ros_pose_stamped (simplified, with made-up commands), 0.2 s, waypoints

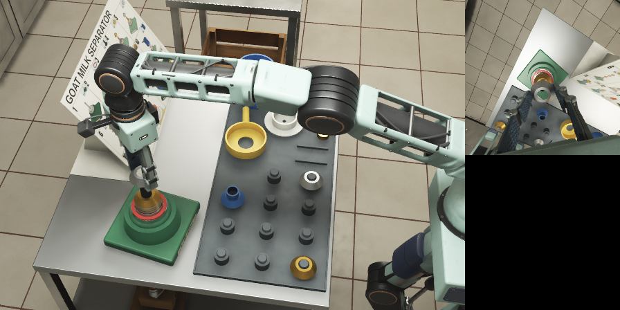R 703 19 1073, 0 0 -100, 71 -71 0, 55. Base. Camera 391 713 2028, 11 -62 -78, -99 -16 -2
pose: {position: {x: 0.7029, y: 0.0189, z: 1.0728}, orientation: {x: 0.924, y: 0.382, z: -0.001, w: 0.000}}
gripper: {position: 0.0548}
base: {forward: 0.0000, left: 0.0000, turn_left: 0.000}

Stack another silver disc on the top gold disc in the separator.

pose: {position: {x: 0.7030, y: 0.0199, z: 1.0538}, orientation: {x: 0.924, y: 0.382, z: -0.002, w: 0.000}}
gripper: {position: 0.0502}
base: {forward: -0.0002, left: -0.0001, turn_left: 0.000}
